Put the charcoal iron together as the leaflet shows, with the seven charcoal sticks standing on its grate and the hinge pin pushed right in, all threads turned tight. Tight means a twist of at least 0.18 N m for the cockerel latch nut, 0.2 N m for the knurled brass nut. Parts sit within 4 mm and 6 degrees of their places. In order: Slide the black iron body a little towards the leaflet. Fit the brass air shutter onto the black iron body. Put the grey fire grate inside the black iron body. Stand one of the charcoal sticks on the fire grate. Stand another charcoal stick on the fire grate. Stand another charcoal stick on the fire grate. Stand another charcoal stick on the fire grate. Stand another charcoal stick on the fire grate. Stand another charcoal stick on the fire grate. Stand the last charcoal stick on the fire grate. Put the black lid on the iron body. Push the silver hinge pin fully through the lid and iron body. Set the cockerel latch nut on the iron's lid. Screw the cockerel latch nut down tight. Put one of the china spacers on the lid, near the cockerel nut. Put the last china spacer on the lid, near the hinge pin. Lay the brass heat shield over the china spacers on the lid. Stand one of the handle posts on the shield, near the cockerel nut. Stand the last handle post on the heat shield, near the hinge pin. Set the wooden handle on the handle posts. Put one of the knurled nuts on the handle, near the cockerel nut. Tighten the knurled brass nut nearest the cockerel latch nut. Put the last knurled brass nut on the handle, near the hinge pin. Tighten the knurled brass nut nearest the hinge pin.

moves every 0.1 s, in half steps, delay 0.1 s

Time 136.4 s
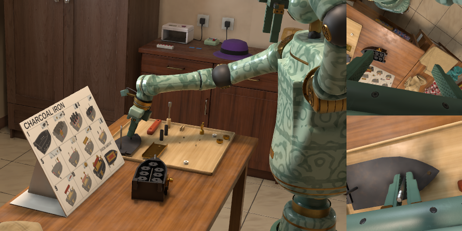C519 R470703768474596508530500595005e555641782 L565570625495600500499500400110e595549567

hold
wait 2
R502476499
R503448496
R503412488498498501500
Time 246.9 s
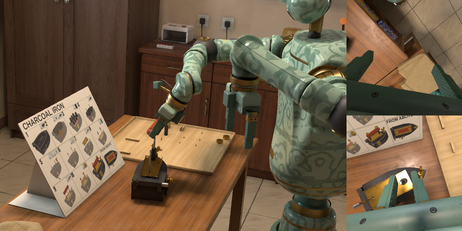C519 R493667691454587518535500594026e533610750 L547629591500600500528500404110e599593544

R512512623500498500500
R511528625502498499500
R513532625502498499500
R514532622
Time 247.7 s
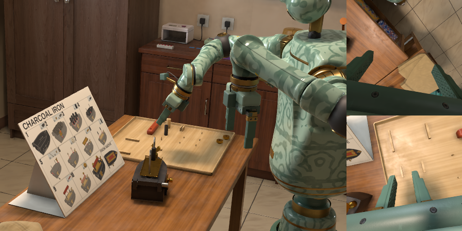C519 R498677743454587517532499595029e554614795 L547628591500600500528500404110e599594544

R512530623
R512530623502498499500
R512530623502498499500
R513530620501498502500
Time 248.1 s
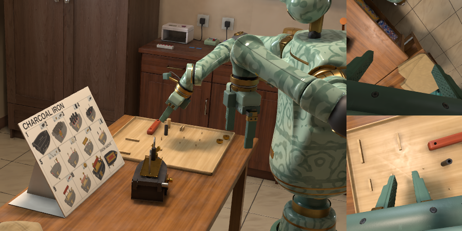C519 R501684769454587516531498595029e572615809 L547628591500600500528500404110e599594544

R513528616501498502500
R510528604
R506532568500498500500
R505532533
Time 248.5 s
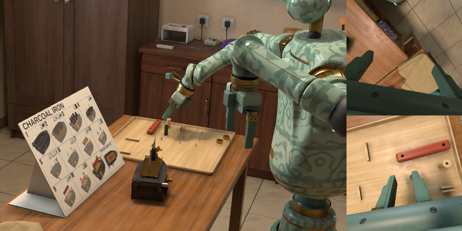C519 R503691792454587516530498595029e586613816 L547628591500600500528500404110e599594544

R503520510
R501506502
hold
hold
R499512498499500498500
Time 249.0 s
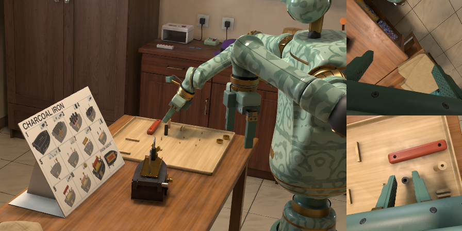C519 R503694795454587516529498596029e587614816 L547628591500600500528500404110e599593544

R499526498
R499534498499500498500
R499536498497500499500
R500532500
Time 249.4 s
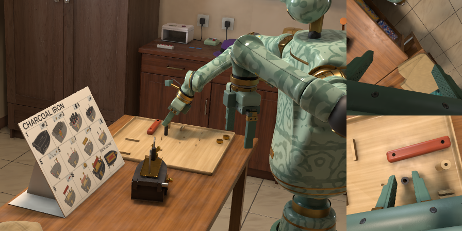C519 R503699794455588515529498596029e586616815 L547629591500600500528500404110e599593544

R502524499e488506494
R502514499e492498497
R500504500500500500500
hold
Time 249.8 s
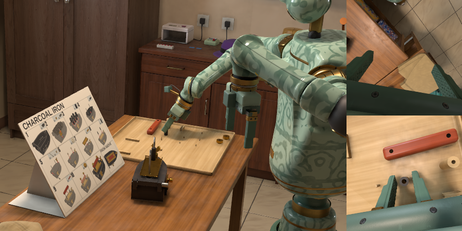C519 R503705794455588514529499596029e583617814 L547628591500600500528500404110e599593544

hold
R500498500500500500478
hold
hold
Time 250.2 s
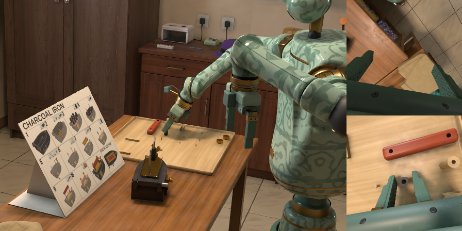C519 R503705794455588514529499596024e583617814 L547628591500600500528500404110e599593544

hold
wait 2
R502476499
R503450492
R508428465
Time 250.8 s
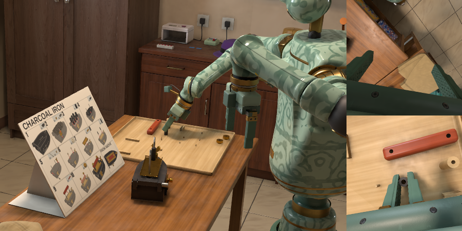C519 R503703794455588514529499596014e584617814 L547629591500600500528500404110e599593544

R515422433500498500500
R520438402500496500500
R521458381499494498500
R521470372499494498500
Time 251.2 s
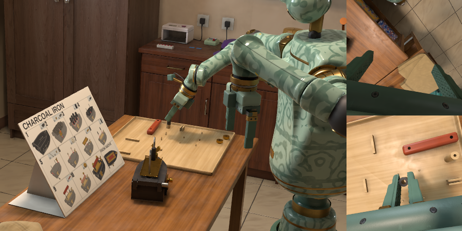C519 R506688781454588514527499596014e585613815 L547628591500600500528500404110e599593544

R520472371500494500500
R516470371500494500500e419506457
R511470370
R505470371499496498500
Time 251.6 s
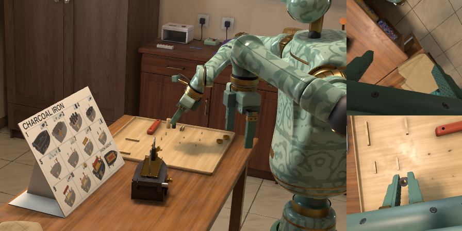C519 R510682754454588512523499597014e571615809 L547628591500600500528500404110e599593544

R500470371499494498500
R497472373500494500500
R492470373500494500500
R488470373498494501500
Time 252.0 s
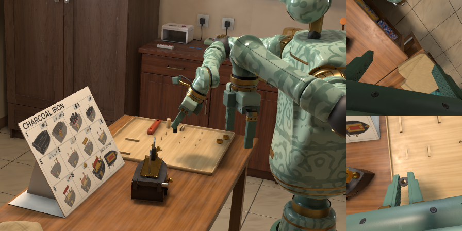C519 R510675727454588510520499598014e551615792 L547628591500600500528500404110e599593544

R483470373498494501500
R477470373498494501500
R473470375498494501500
R469470375498494501500
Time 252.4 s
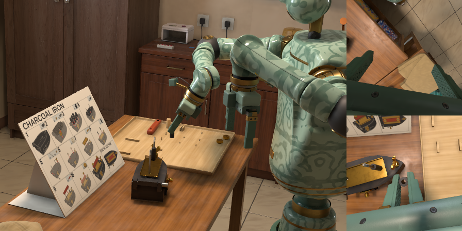C519 R506669699453588508516499599014e537612768 L547628591500600500528500404110e599593544

R467470376498494501500
R465470381499494503500
R468472391499494503500
R475480416
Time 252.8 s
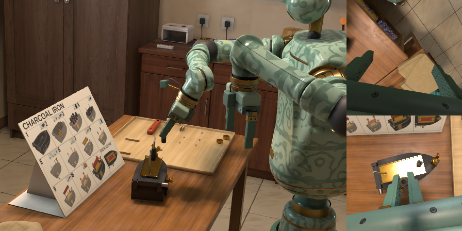C519 R499663673453588506512499599014e533609742 L547629591500600500528500404110e599593544

R483486446
R491492476
R497496495498498501500
R498500501
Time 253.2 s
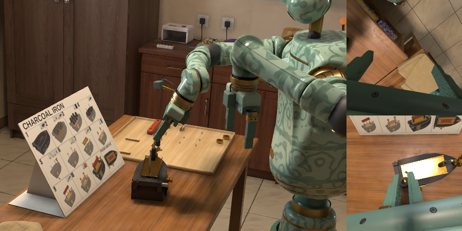C519 R496660659453588506510499599014e534609729 L547629591500600500528500404110e599594544

hold
hold
R501498502
hold
R495500503
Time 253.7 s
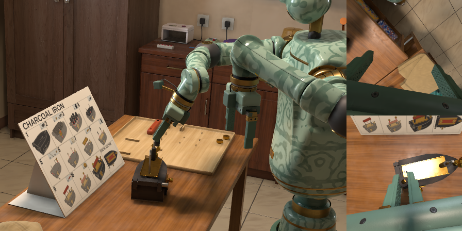C519 R495660660452588505510500600014e534609729 L547629591500600500528500404110e599594544

R487504504501500502500
R480508505
R480508505
R484508503
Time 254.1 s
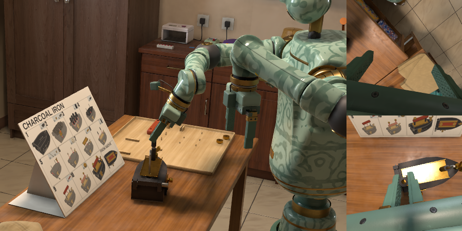C519 R492662660452588505510499600014e534610729 L547629591500600500528500404110e599594544

R494510501
R500510500
R502510499
R501512502
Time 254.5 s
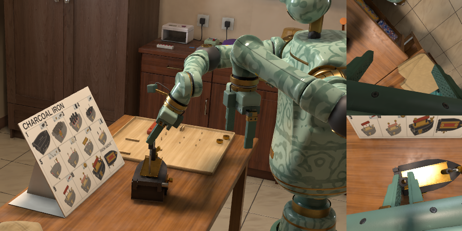C519 R491664660452587505510500600014e534611729 L547629591500600500528500404110e599594544

R501516502
R501522502
R501530502
R501534502
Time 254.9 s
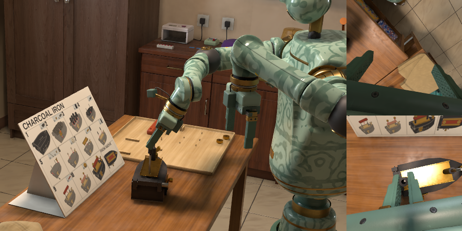C519 R491668660452587505510500600014e534614729 L547629591500600500528500404110e599594544

R501540502
R499548503
R501538502
R501536502
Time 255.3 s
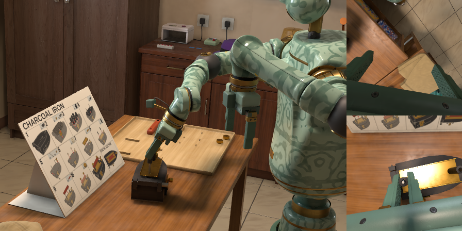C519 R491676660452588505510500600014e535618728 L546629591500600500528500404110e599594544

R501536502
R500530500
R501524502
R501514502
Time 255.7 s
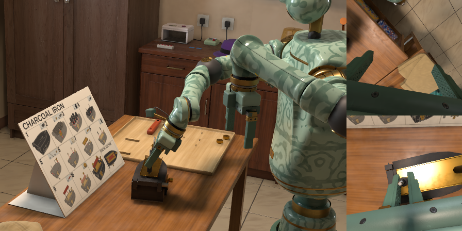C519 R491683660452588505510500600014e536623727 L547629591500600500528500404110e599594544

hold
hold
hold
R501500502500500500513
hold
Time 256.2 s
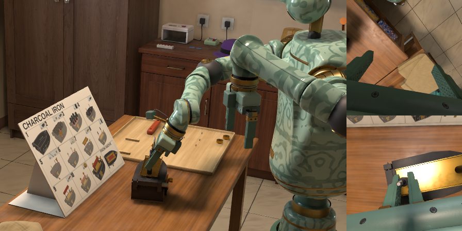C519 R491684660452587505510500600014e536624727 L547629591500600500528500404110e599594544

hold
hold
R502486499
R502464499
